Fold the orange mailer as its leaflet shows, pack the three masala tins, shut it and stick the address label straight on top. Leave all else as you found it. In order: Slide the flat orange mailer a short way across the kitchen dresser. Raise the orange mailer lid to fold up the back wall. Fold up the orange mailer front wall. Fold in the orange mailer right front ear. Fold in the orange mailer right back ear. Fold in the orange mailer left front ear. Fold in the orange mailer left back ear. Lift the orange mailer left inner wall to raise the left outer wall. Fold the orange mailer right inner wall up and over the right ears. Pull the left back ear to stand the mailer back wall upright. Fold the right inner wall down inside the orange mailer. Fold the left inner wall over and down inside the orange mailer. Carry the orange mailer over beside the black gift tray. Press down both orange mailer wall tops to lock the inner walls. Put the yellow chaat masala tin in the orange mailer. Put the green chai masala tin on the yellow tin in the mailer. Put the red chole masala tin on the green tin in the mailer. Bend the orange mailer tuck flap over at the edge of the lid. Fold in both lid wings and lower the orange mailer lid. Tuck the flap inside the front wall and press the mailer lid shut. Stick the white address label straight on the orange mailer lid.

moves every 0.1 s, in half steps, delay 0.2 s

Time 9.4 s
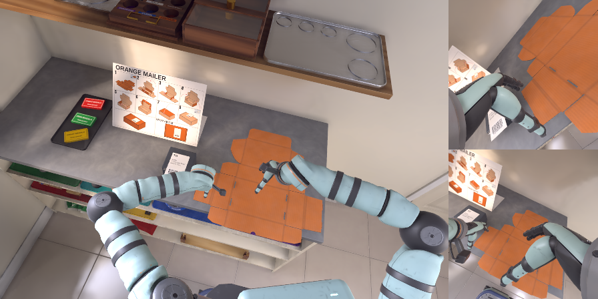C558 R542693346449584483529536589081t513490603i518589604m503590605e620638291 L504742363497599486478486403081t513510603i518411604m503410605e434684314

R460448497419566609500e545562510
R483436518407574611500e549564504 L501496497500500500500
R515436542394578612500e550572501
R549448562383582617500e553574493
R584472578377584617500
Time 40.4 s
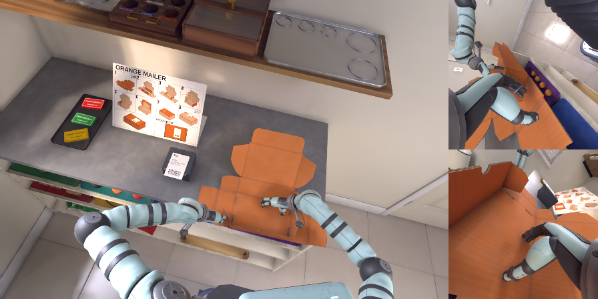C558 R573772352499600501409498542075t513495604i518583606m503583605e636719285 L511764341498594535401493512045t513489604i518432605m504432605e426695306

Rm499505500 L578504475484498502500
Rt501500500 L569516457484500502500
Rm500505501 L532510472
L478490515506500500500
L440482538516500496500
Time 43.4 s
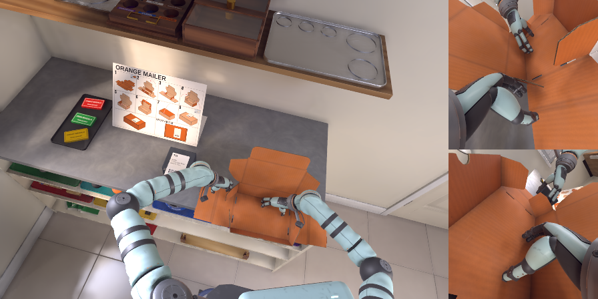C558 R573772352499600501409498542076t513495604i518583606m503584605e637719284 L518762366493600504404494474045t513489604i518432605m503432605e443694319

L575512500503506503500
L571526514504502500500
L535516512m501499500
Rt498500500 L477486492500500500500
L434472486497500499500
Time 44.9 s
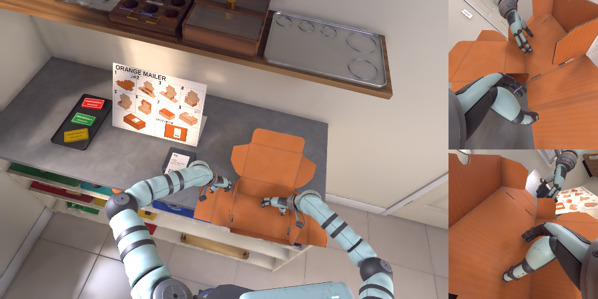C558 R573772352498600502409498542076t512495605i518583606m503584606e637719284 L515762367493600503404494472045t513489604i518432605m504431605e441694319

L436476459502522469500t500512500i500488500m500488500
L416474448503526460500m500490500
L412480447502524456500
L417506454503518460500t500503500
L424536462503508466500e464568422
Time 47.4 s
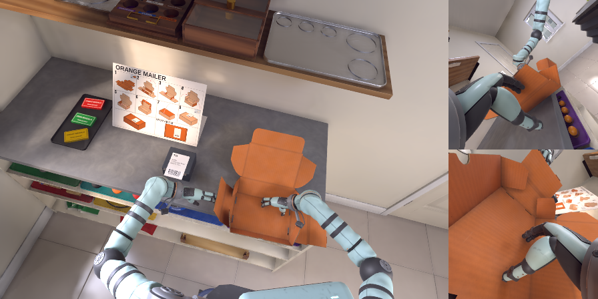C558 R573772352498600502409498542076t513495604i518583606m504584605e637719284 L505754351554584500416554502070t512502604i518420605m503420605e432730289

Rm499504500 L591492500500508506500
L581510491501502508500m500501500
Rt500501501 L517504495502500504500i500498500m500501500
L445488509501500497500
L407488516499498498500
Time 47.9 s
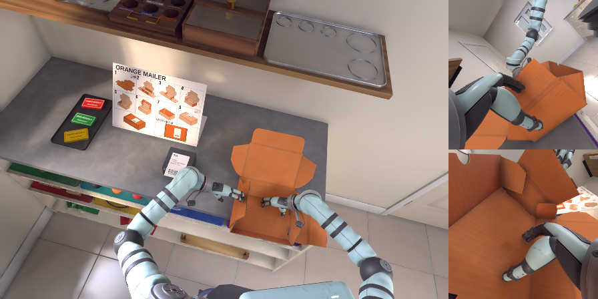C558 R573772352499600501409498542076t513495604i518583606m503584605e637719285 L529749351547588495412547510070t512502604i518420605m503418605e444729302

L400494515500494504500t500502500i500497500m500499500
L411488510501486513500t500507499i499494500m500493500
L431476505500480522500t500508499i500493499m500490500
Rt500501500m500504501 L471448497498478527500i500495499m500493500
L516422487499474529500
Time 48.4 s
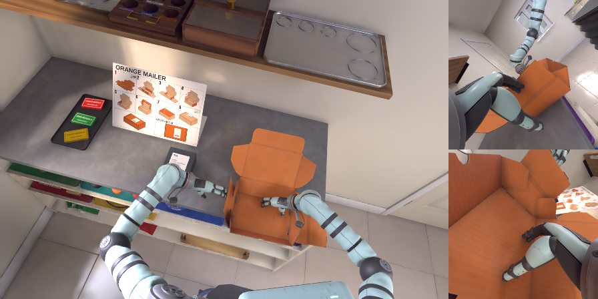C558 R573772352499600501409498542076t513495605i518583606m503584605e637719285 L508747355544590498410544505076t512505604i518416605m503417605e433724297

Rt500501499 L549424478497466529500
L568444466495460526500
L580474459495454519500
L587498454493450514500
L591508452493448509500e561514555
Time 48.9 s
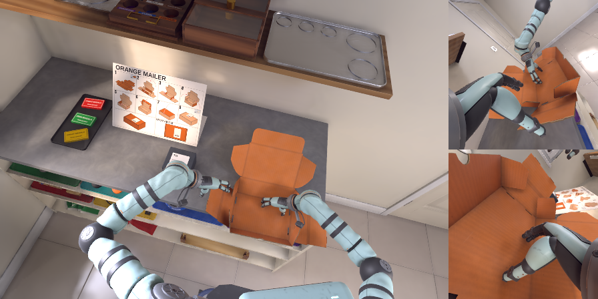C558 R573772352499600501409498542076t513495604i518583606m503584605e637719285 L512731350518598505404518477081t512510603i518411604m503410606e425705301

Rm500503501 L590510455495448509500e584526563
Rt501501501 L561504469498464505500
hold
L502498499
hold
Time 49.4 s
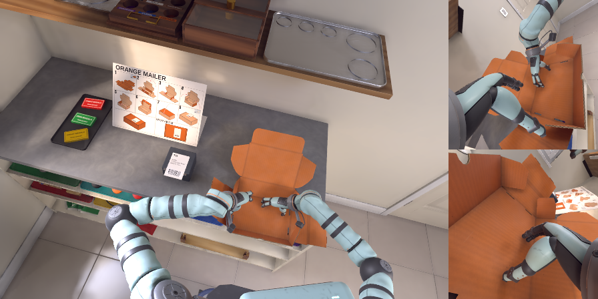C558 R573772352498600501409498542076t513495604i518583606m504584605e637719285 L533733339505600506422507438081t512510603i518411604m503410606e441706315

Rm499502501
hold
L510512492498490501500
L532544472495470504500
Rt500501500 L552568457493454505500
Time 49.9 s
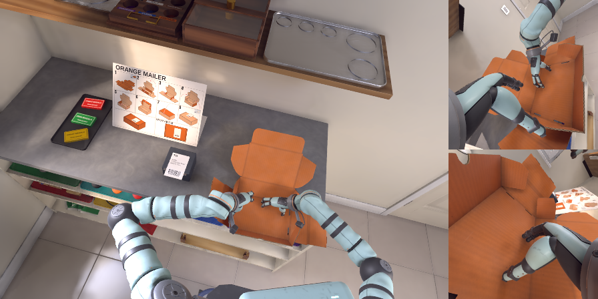C558 R573772352498600502409498542076t513495604i518583606m503584605e637719285 L534733339505600505423507437081t512510603i518411604m503410606e441706315

Rm500503500 L559578454493448505500
L551582460495456504500
L531592475498472501500
L514580497500486500500
Rm500502501 L507532527
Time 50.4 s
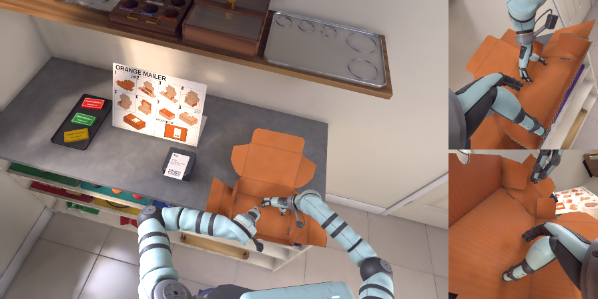C558 R573772352499600501409498542076t513495604i518583606m503584605e636719285 L546751329500600501452501412081t512510603i518411604m503410606e461720318

Rm500501501 L507498543
L504506535
L500526517t500497501
Rt500500501 L496540491t500496501
L494544474
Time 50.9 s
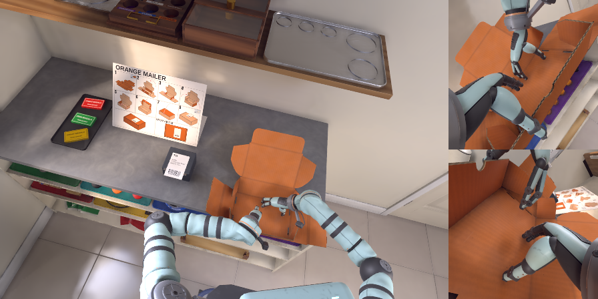C558 R573772352499600501409498542076t513495604i518583606m503584605e636719285 L549762334499600501457500410081t513513602i518411604m503410606e464725316

L495540476
R501492497 L496530484
R499448498m500501501 L499516492
R498404501497502499500m500499500 L498508496
R500388500
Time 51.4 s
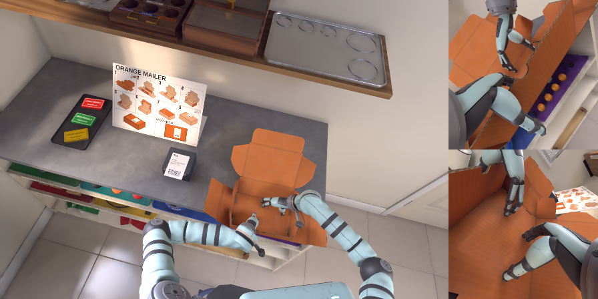C558 R573771352499600501409499542076t512495605i518583606m503585606e637719285 L548772330500600502457501410081t513509603i518411604m503410605e463730312

R513398495t500503500i500497500m500497500 Lm501502501
R548422485500500500500t500502500i500499500m500501500
R579448476t500506501i500496501m500499500 Lt499501499m500503501
R597468469t500498500i500500499
R605482466499500503500t500502500i500498500m500499500 Lt500501499m500504502
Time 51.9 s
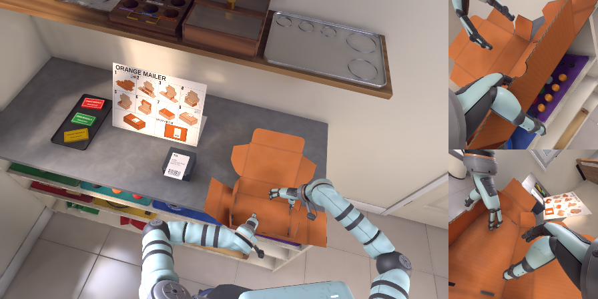C558 R578746351500600501410500543072t513498605i518581606m503584606e645705286 L548772330500600503457503410081t513509603i518411604m504408604e463731311

R603494462503500507500t501515501i500491501m500495500 Lt500499500
R601508457506500515500t501529499i499482501m500491500 Lt500498501m501504502
R598524449510500524500t500494498i500503499m500500499 Lt501497501m501505502
R592536445515500531500t499486498m500502500 Lt501496501
R591540443515500533500m500503500 Lt501496501
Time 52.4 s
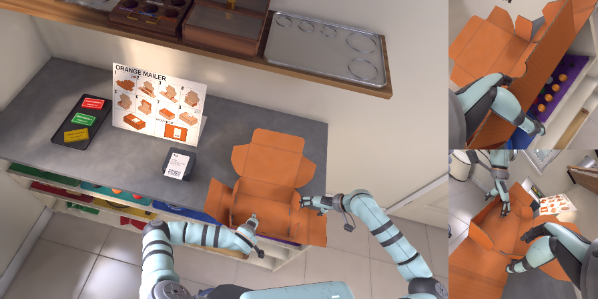C558 R603742342495600503410495543058t513507606i518575606m503581606e662703266 L548772330500600503457503410081t513509603i518411604m503409605e463731311

R590546444515500531500t500493499 Lt500498500
R581554445514500529500 Lm501506502
R570564443511500528500e483558442
R555576443509500522500e466576453
R546584444509500518500e453584465 Lm502506502
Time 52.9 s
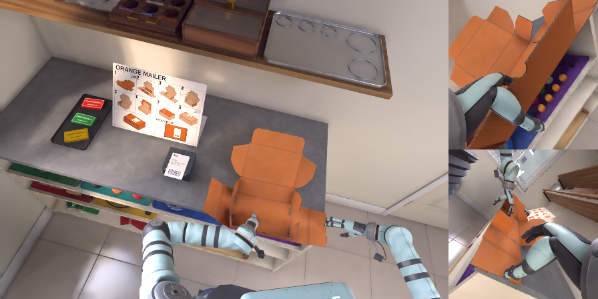C558 R629754326465592518417461540069t512498604i518580605m503581605e667714240 L548772330500600503457503410081t513505604i518411604m503409605e463731311

R542588444507500517500e448580478 Lm502506502
R532576452505500513500e456560492 Lm502507502
R513540473e476530499
R499510492
R496500500498498501500
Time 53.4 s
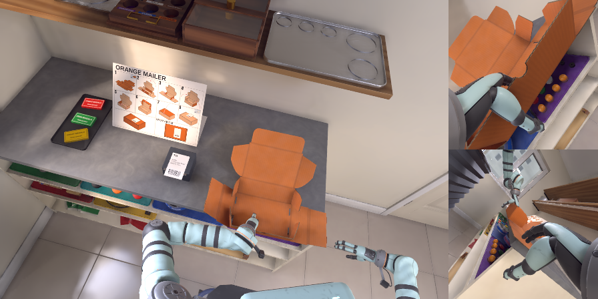C558 R643775312449582526426443536070t513498604i518580605m503581605e655733231 L548772330500600503457503410081t513505603i518411604m503409605e463731311

Lm502507502
hold
hold
hold
Lt501500500
R499498498 Lm502508502
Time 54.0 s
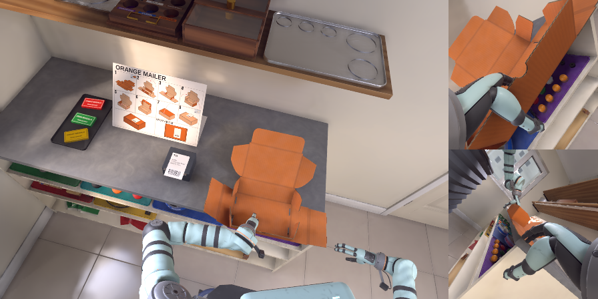C558 R643777311448581525426442535070t513498604i518580605m503581605e654734232 L548772330500600504457503410081t513505603i518411604m503410605e463730311

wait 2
R496516495e488514503
R494538491e476526505 Lt499500500
R492548497e474524517
R489546505
R467528509
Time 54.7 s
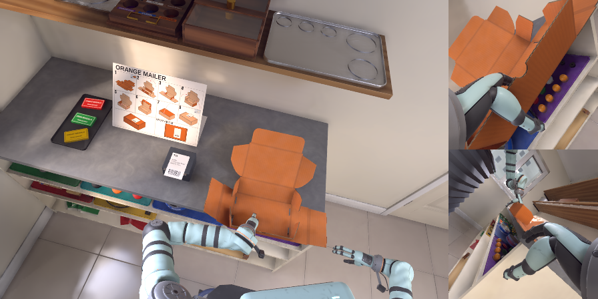C558 R642782310447581525427442535070t513498604i518580605m503581605e652737233 L548772330500600504458503410081t514505603i518411604m504410605e463731311

R450500510 Lm501508502
R461456505
R478418505
R479406513
R472410527
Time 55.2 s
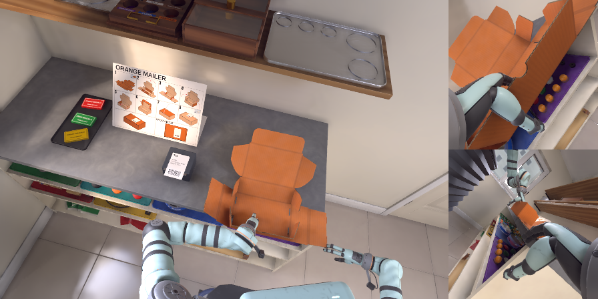C558 R634781312448582525426442535069t513498604i518580605m503580606e648741232 L548772330500600504457503410081t513505603i518411604m503410605e463731311

R462420546500496500500 Lm502509502
R457432559500492500500m500502499
R450440562500490500500
R442444558498490496500
R432446551500488494500m500502500
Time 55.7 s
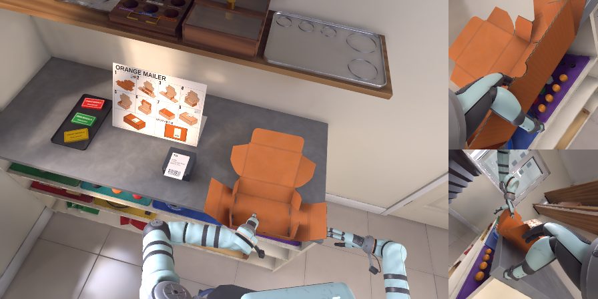C558 R625760323447582522424443532069t513498604i518580605m504580605e653736236 L548772330500600504458503410081t513505603i518411604m503410605e463730311

R425450544499486492500 Lt500494503i500503501m501508501
R418460542497486493500 L499506498t499495502i500508501m500510500
R420472537498488494500m499502500 L503506501t499498500i500511501m500513500
R449484523500492496500 L503506503t500503499i500505500m500513501
Rm500499500 L503506501i500505500m501507501
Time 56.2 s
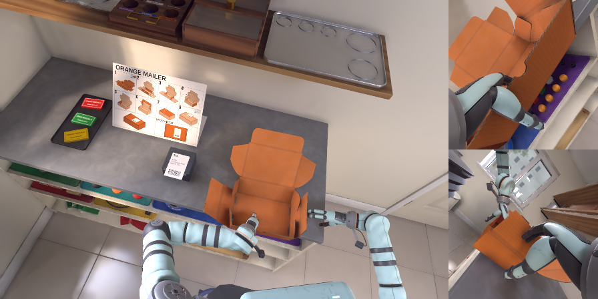C558 R605748336450586514418449524070t513498604i518580605m504581605e651732254 L548772331500600503457503410076t513502605i518416605m503411604e463731311

Li500504500m501507501
Ri500502500 Lm501507501
R499498498 L499506498
hold
Ri500502500
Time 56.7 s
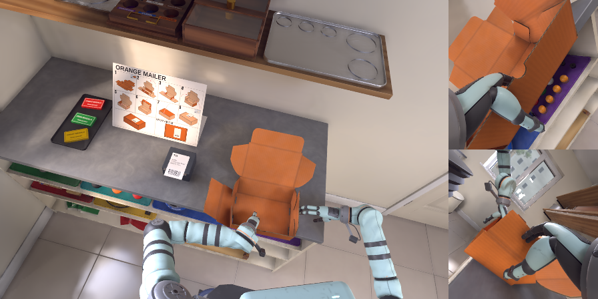C558 R601747338451586513416450521070t513498604i518580605m503581605e649731259 L549772331500600503457503410076t513506604i517420605m502415604e464730312

Lm501507501
L500506500t500497501i500503501m501502501
L501506502t500489502i500508501m501505501
L501506502t500481502i500513501m501508501
L502508504t500478501i500516500m501509501
L502508504i500514500
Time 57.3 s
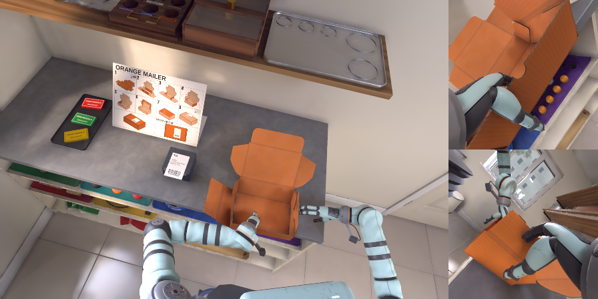C558 R601747338451586513416450521070t513498604i517581606m503581605e649731259 L549772332500600503457503410071t513503605i517422605m503416605e464730312

R492500501499498498500 L501508502t501489498i500514499m501507500
R473502507498494496500 Lt501492498i500514499m501507500
R457504511498492494500
R453508513499492492500 Lt500490497i500517498m500512499
R453516511498494490500t500501500i500502499 Lt500494498i500513499m500510500
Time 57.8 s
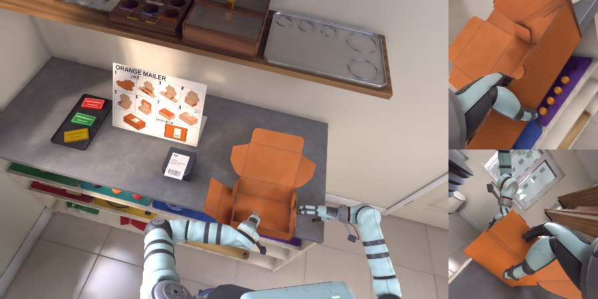C558 R599748338452587511415451520070t513498604i517581605m503581605e648731261 L550772333501600503457503410046t513485606i517429605m503424605e464730312

R458526508498496484500t500507501i500498500m500497500 Lt500497499i500510500m500506500
R465528505498498484500t500515501i500492501m500495500 L497508497t500498499i501507500m500500501
R482516503498500490500t500500499i500499500m500500501 L496508495t500506501i501497502m500492501
Rt500495499m500503501 L494510491t500517501i501486502m500484501
Rt500493499m500505501 L494510491t500524499i500477499m500484501
